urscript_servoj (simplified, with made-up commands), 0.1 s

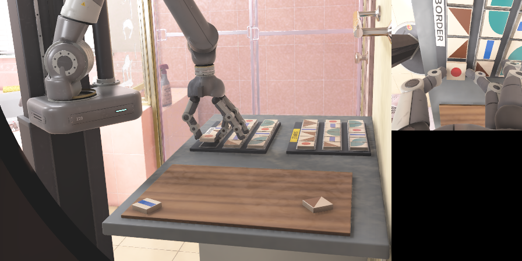R joints -56 18 8 133 -15 32 23, 234 345 52, 2 1 -100, 78 63 2, 43, tips 0 -35 176, 30 105 171, 0 31 178, -30 105 171. Torso joints 713. Base. Camera 1471 -527 472, -80 53 -26, 57 82 -6
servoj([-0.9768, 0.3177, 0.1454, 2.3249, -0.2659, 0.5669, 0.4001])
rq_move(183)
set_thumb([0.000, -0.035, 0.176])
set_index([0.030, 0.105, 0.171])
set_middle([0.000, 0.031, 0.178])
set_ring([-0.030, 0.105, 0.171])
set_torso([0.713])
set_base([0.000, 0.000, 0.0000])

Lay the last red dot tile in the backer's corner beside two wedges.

servoj([-0.9785, 0.3222, 0.1443, 2.3284, -0.2672, 0.5541, 0.4043])
rq_move(209)
set_thumb([0.000, -0.031, 0.175])
set_middle([0.000, 0.024, 0.177])
set_ring([-0.030, 0.106, 0.171])
set_base([0.000, 0.000, 0.0002])
